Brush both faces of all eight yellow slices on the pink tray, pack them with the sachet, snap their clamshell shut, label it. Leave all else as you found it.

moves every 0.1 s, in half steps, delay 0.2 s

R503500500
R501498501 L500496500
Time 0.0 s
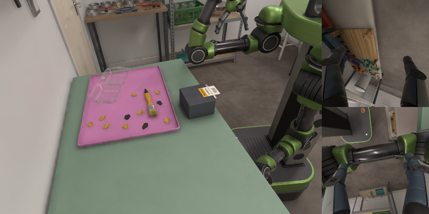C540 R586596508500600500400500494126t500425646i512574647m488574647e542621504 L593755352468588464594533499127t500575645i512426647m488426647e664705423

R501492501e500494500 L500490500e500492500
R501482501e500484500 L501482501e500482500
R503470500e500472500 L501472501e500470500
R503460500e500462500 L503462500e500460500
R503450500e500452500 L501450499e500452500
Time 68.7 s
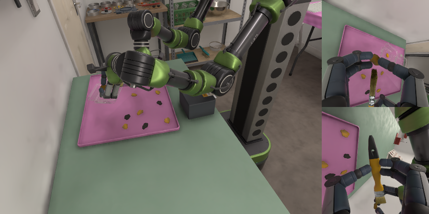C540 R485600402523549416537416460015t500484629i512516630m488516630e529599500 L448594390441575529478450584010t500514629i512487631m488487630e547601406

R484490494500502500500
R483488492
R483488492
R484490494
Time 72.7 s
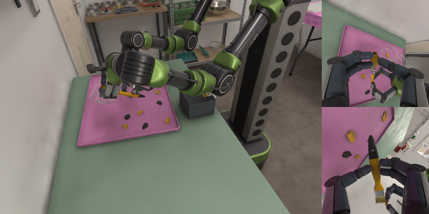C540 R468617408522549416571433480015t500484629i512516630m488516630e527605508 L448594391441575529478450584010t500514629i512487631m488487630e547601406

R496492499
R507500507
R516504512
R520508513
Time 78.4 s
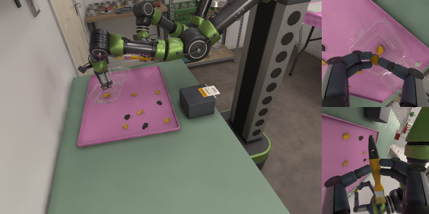C540 R481602455514545412536415462015t500484629i512516630m488516630e542608535 L431626440498600501440498580010t500513629i512486631m488487631e528578438

R503498500 L502560504
L504544501
L503532500
R501498501 L503518500
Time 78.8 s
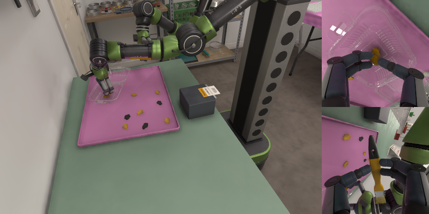C540 R481602455515545412536414463015t500484629i512516630m488516630e542608535 L430636442500600499439501579010t500513629i512486631m488487631e527577439

hold
hold
hold
hold
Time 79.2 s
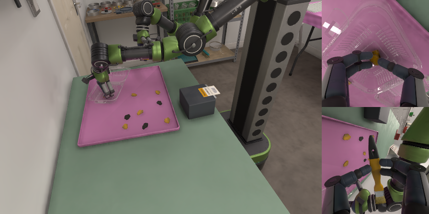C540 R481602455515545412536414463015t500484629i512516630m488516630e542608535 L430638442500600500439500579010t500513629i512486631m488487631e527577439

hold
hold
Lt500497498i500502499m500503499
L503502500t500500501i500501500m500501500
Lt500502500i500498500m500498500
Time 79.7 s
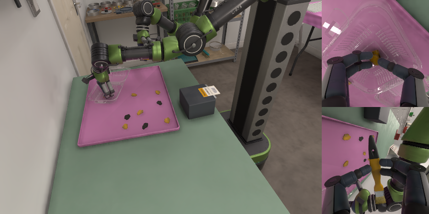C540 R481602455515545412536414463015t500484629i512516630m488516630e542608535 L430638442500600500439500579010t500513628i512486631m488487631e527577439

Lt500503500i500497500m500497500
Lt500505500i500495500m500495500
Lt500509501i500491500m500490501
Lt500515501i500486500m500485500
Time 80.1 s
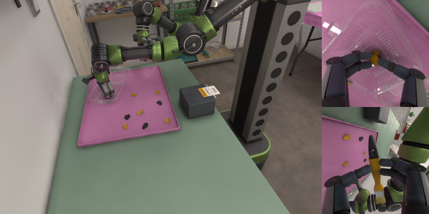C540 R481602455515545412536414463015t500484629i512516630m488516630e542608535 L430639442500600500439500579015t500516628i512484631m488485630e527577439

L504498501t500511501i500489500
Lm500493499
Li500498500m500498500
hold
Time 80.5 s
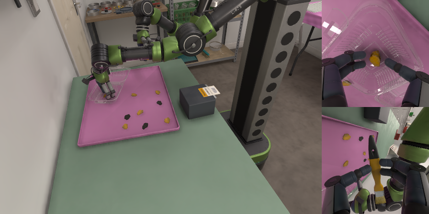C540 R481602455515545412536414463015t500484629i512516630m488516630e542608535 L430639442500600500439500579041t500529630i512472631m488471630e527577439

hold
L503500500
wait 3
L501492501
L501480501
L504456498500498500500
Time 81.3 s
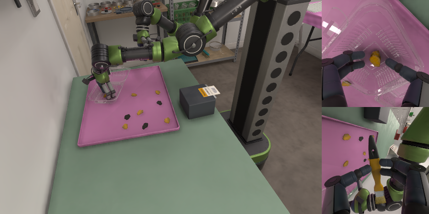C540 R481602455515545412536414463015t500484629i512516630m488516630e542608535 L430639442500600500439500579041t500529630i512471631m488471631e527577439

L508428491500494500500
L521424468500484500500
L540440433500468500500
L558466401500452500500
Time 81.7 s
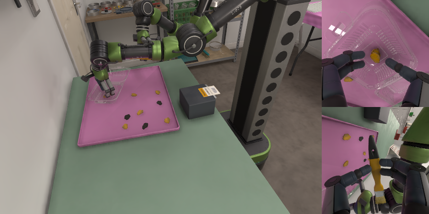C540 R481602455515545412536414463015t500484629i512516630m488516630e542608535 L430632441500600499438500578041t500529630i512471631m488471631e528579438

L569484381500442500500
L572492374500438500500
L572496371500436500500
L574498369500436500500
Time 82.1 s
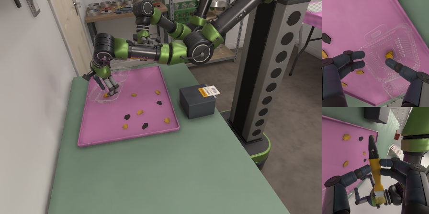C540 R481602455515545412536414463015t500484629i512516630m488516630e542608535 L439627426499600500420500560041t500529630i512471631m488471631e538588433

L574498369500436500500
L570504374500438500500
L566512381500442500500
L554530406499454499500
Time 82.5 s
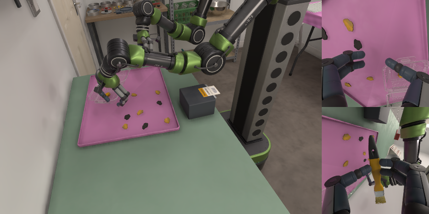C540 R481602455515545412536414463015t500484629i512516630m488516630e542608535 L450626405499600500404499529041t500529630i512471631m488471631e547595427

L536552440499470499500
L519556471
L509540490
hold
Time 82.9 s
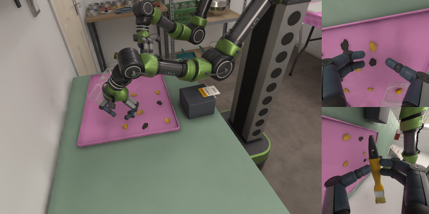C540 R481602455515545412536414463015t500484629i512516630m488516630e542608535 L458632391500600500400500505041t500529630i512471631m488471631e552598425

L503506500
hold
hold
hold
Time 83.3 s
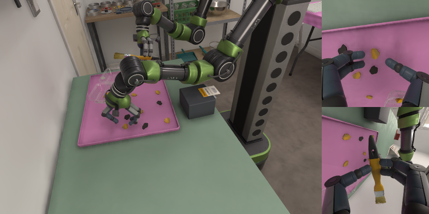C540 R481602455515545412536414463015t500484629i512516630m488516630e542608535 L458636390500600500400500504041t500529630i512471631m488471631e553599425

L501514501t500495500i500506499m500505500
L501528501
L501536501t500495500m500505500
L501530501t500495500i500505500m500505500
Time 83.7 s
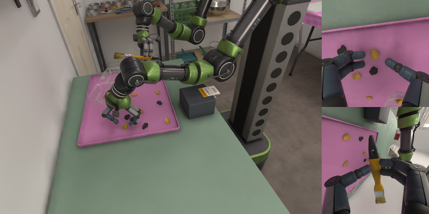C540 R481602455515545412536414463015t500484629i512516630m488516630e542608535 L458638390500600500400500504035t500526630i512475631m488474631e553599425

L501520501t500495500i500505500m500505500
Lt500495500i500505500m500505500
Lt500495500i500505500m500505500
Lt500496501i500505500m500505500
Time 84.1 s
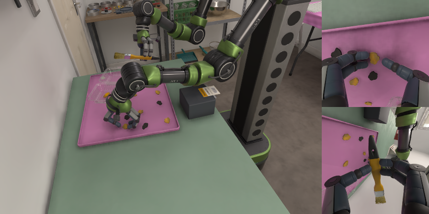C540 R481602455515545412536414463015t500484629i512516630m488516630e542608535 L458641390499600500400499504024t500521629i512480630m488480630e554599425

Lt500496501i500505500m500505500
Lt500496501i500505500m500505500
Rt500511494m500490494 Li500505500m500505500
L506506503t500497501i500499500m500505500
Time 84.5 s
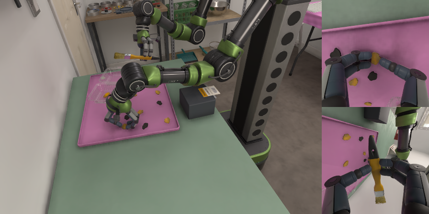C540 R481602455515545412536414463015t500484629i512516630m488516630e542608535 L458641390499600500400499504013t500515628i512485631m488485630e554599425

L506498503t500496501i500499500m500499500
L503484503500502500500m500499500
L499450507500514508500t500500499i500503499m500502499
L491414513498528520500t500499498i500506497m500506498
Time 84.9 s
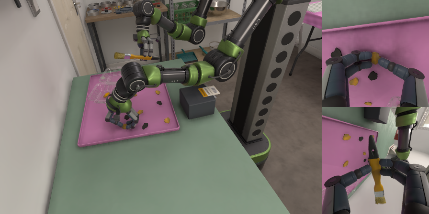C540 R481602455515545412536414463015t500484629i512516630m488516630e542608535 L458640390500600500400500504012t500513630i512484631m488485631e554599425

L484394518496546534500t500497497i500508497m500507497
R504498496500498500500 L478392524495560544500t500495497i500506498
R508498456503492497500 L474396528497570551500i500505498m500504498
R513498409505486494500 L471400528497574554500
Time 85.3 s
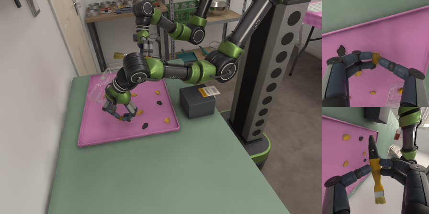C540 R481602455515545412536414463015t500484629i512516630m488516630e542608535 L456627392485599500404485525012t500515629i512486631m488488631e555600425

R516498373510480493500 L470402527497574554500
R519498355511476491500 L470402524495574555500
R521496350511476491500 L470400524495574555500
R521496359509476490500 L470404524497572554500
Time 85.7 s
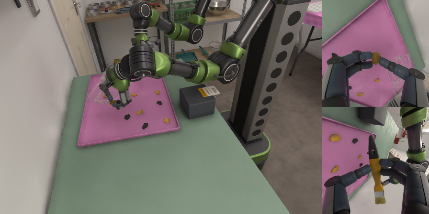C540 R483602438525547416536415463015t500484629i512516630m488516630e536602525 L450611397459591509429462560011t500515629i512486631m488488631e556599421

R517496399 L480428519499552540500
R512496443 L489456512500530524500
hold
hold
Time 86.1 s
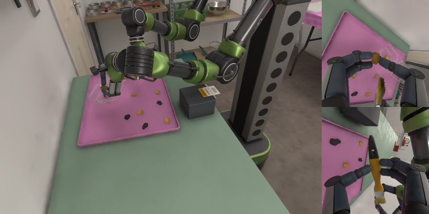C540 R486602420536550421536415463015t500484629i512516630m488516630e531593513 L446599399443579523462450578011t500515629i512486631m488488631e553595416

L502498504500502500500
hold
hold
R477496490501498501500
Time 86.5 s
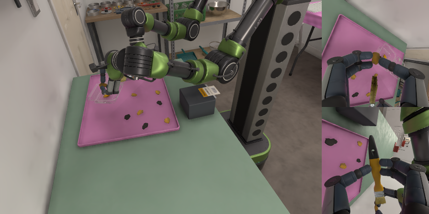C540 R486602419536550421536415463015t500484629i512516630m488516630e531593512 L446598400442578524464450579011t500515629i512486631m488488631e552595416

R457492479
R451494479
R461498486
R473498491
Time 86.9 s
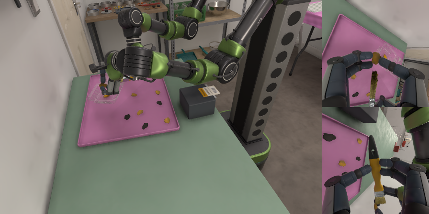C540 R481602416536550421537415463015t500484629i512516630m488516630e527589509 L446598400443578524464450579011t500515629i512486631m488488631e552595416

R478492491
R483490489
R483488489
R483488489
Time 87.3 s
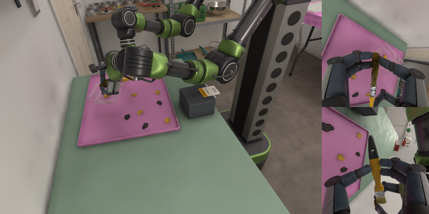C540 R477601414536550422537415462015t500484629i512516630m488516630e524585508 L445598400443578524464450579011t500515629i512486631m488488631e552595416

R484490491
R494494497
R507502507 Lt500494496m500503499
R516506515
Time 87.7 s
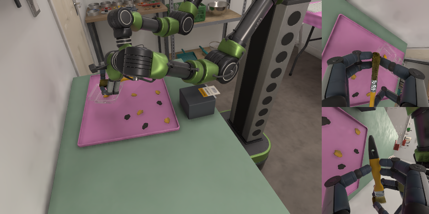C540 R475600412536550422537415462015t500484629i512516630m488516630e522582506 L445598400443578524464450579011t500515629i512486631m488488631e552595416

R522508517
R522508517
R521508516
R509502508
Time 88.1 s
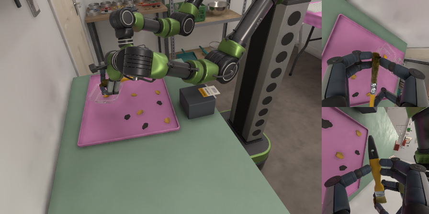C540 R477601414536550421537415462015t500484629i512516630m488516630e524585508 L446598400443578524464450579012t500515629i512486631m488487631e552595416

R499496499
R488490492
R484488488
R481488488
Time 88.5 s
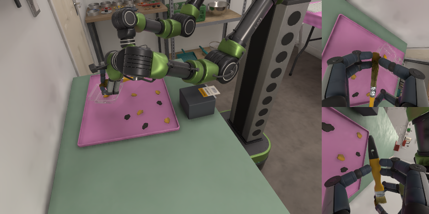C540 R478601415536550422537415462015t500484629i512516630m488516630e525585508 L445598400443578524464450579012t500515629i512486631m488487631e552595416

R483488489
R493494496
R503500506
R513506512
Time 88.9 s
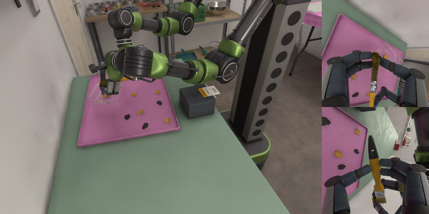C540 R475600412536550421537415462015t500484629i512516630m488516630e522582506 L445598400443578524464450579012t500515629i512486631m488487631e552595416

R518506516
R521508516
R521506516
R521508516
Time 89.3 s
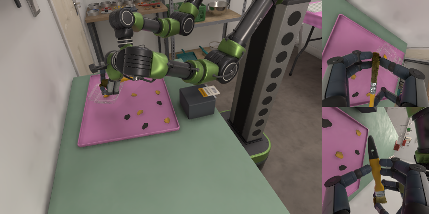C540 R477601414536550421537415462015t500484629i512516630m488516630e524585507 L446598400443578524464450579012t500515629i512486631m488487631e552595416

R522506517
R535508524
R544512532499498501500
R523532534495492512500
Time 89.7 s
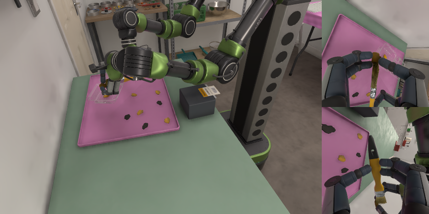C540 R480602417536550421537415462015t500484629i512516630m488516630e527588509 L445598400443578524464450579012t500515629i512486631m488487631e552595416

R490558534488484525500
R460578534484478535500
R445586533483474539500 L500498503
R441588535482474540500
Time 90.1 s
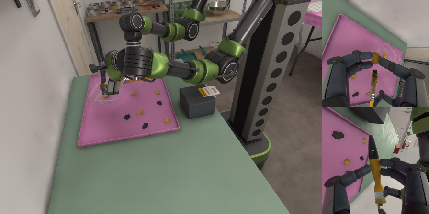C540 R481610421536550422548418469015t500484629i512516630m488516630e530594515 L446598400443578524464450579012t500515629i512486631m488487631e552595416

R440584529482476540500
R441548508486482530500
R446510485
R459482476
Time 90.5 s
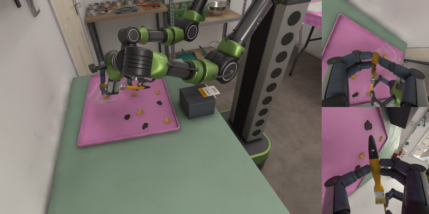C540 R471623425537550422567427485015t500484629i512516630m488516630e530596519 L445598400443578524464450579012t500515629i512486631m488487631e552595416

R476476478
R485478484
R488482486
R485484486
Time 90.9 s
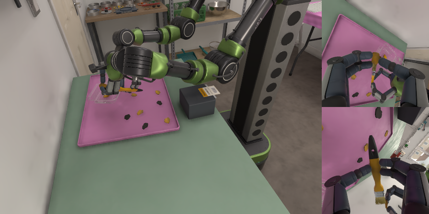C540 R465621422537550422569429487015t500484629i512516630m488516630e525592516 L445598400443578524464450579012t500515629i512486631m488487631e552595416

R484488488
R482488487
R485490489
R494494497
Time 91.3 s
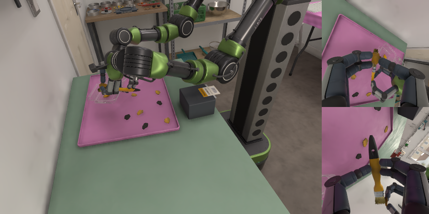C540 R463619419537550422569429487015t500484629i512516630m488516630e523588514 L445598400443578524464450579012t500515629i512486631m488487631e552595416

R507498507
R516504515
R522506517
R522508517
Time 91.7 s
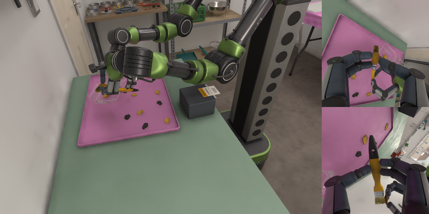C540 R463619419536550422569429487015t500484629i512516630m488516630e523588514 L445598400443578524464450579012t500515629i512486631m488487631e552595416

R521508516
R509502508
R497496500
R488492492
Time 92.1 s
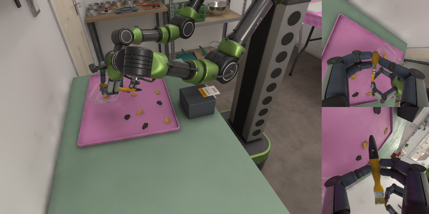C540 R465620421536550422569429487015t500484629i512516630m488516630e525591516 L445598400443578524464450579012t500515629i512486631m488487631e552595416

R483490489
R482488487
R482486487
R493492496
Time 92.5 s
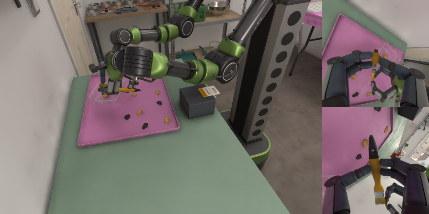C540 R463619419536550422569429487015t500484629i512516630m488516630e523588514 L445598400443578524464450579012t500515629i512486631m488487631e552595416

R504498504
R515504514
R519506515
R521506516
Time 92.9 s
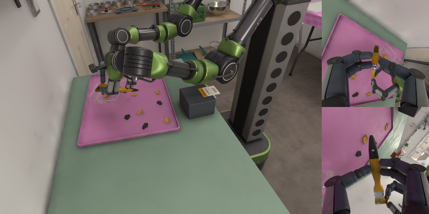C540 R462619419536550422569429487015t500484629i512516630m488516630e522588514 L445598400443578524464450579012t500515629i512486631m488487631e552595416

R521506516
R521508516
R521508519
R527518527
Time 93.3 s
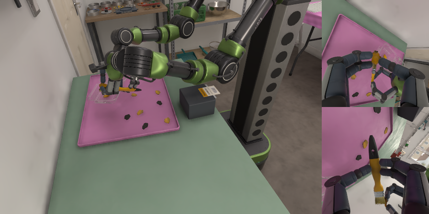C540 R465620421536550422569429487015t500484629i512516630m488516630e525591516 L445598400443578524464450579012t500515629i512486631m488487631e552595416

R533526535 Li500506496m500503499
R527524530i500489494
R518514519
hold
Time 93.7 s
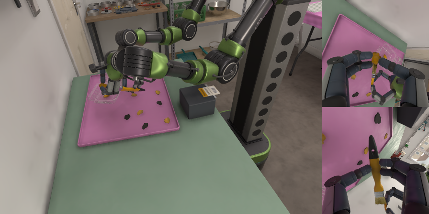C540 R469623425536550422569429486015t500484629i512516630m488516630e529596519 L445598400443578524464450579012t500515629i512486631m488487631e552595416

hold
hold
hold
R513466531497512494500
R524432560495524487500 L500500508499500499500
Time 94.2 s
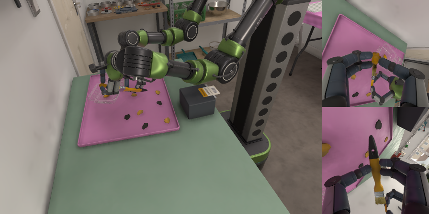C540 R470624426536550422569429487015t500484629i512516630m488516630e530597520 L445598400443578524464450579012t500515629i512486631m488487631e552595416

R533404582494534483500 L489518539494498486500
R536394590494538480500 L476538573489496471500
R538392595493538478500 L466554599484492458500
R538392595493538478500 L459560612482492454500
